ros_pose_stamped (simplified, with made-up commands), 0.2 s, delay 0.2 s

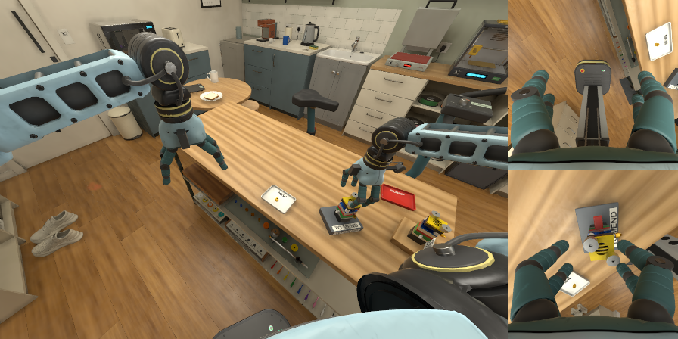R 331 -448 155, 1 0 -100, -94 33 -1, 62, tips 19 -39 131, 19 39 131, -19 42 131, -19 -38 131. L 456 -2 313, 0 0 -100, 0 -100 0, 112, tips 19 66 131, 19 -66 131, -19 -66 131, -19 66 131. Base. Camera 128 -31 606, 66 -25 -71, -35 -94 0
right_pose: {position: {x: 0.3312, y: -0.4477, z: 0.1555}, orientation: {x: -0.577, y: 0.816, z: -0.002, w: 0.002}}
right_gripper: {position: 0.0620}
right_thumb: {thumb_x: 0.0189, thumb_y: -0.0392, thumb_z: 0.1315}
right_index: {index_x: 0.0186, index_y: 0.0390, index_z: 0.1313}
right_middle: {middle_x: -0.0186, middle_y: 0.0424, middle_z: 0.1307}
right_ring: {ring_x: -0.0186, ring_y: -0.0384, ring_z: 0.1311}
left_pose: {position: {x: 0.4562, y: -0.0018, z: 0.3127}, orientation: {x: -1.000, y: 0.000, z: 0.000, w: 0.001}}
left_gripper: {position: 0.1117}
left_thumb: {thumb_x: 0.0186, thumb_y: 0.0661, thumb_z: 0.1310}
left_index: {index_x: 0.0186, index_y: -0.0661, index_z: 0.1310}
left_middle: {middle_x: -0.0186, middle_y: -0.0661, middle_z: 0.1310}
left_ring: {ring_x: -0.0186, ring_y: 0.0661, ring_z: 0.1310}
base: {forward: 0.0000, left: 0.0000, turn_left: 0.000}

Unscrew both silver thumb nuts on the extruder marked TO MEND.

right_pose: {position: {x: 0.3147, y: -0.4450, z: 0.1569}, orientation: {x: -0.624, y: 0.781, z: -0.001, w: 0.002}}
right_gripper: {position: 0.0619}
right_thumb: {thumb_x: 0.0188, thumb_y: -0.0394, thumb_z: 0.1314}
right_index: {index_x: 0.0186, index_y: 0.0381, index_z: 0.1313}
right_middle: {middle_x: -0.0186, middle_y: 0.0394, middle_z: 0.1317}
right_ring: {ring_x: -0.0186, ring_y: -0.0395, ring_z: 0.1311}
left_pose: {position: {x: 0.4574, y: -0.0017, z: 0.3120}, orientation: {x: -1.000, y: 0.000, z: 0.001, w: 0.001}}
base: {forward: -0.0001, left: 0.0000, turn_left: 0.000}
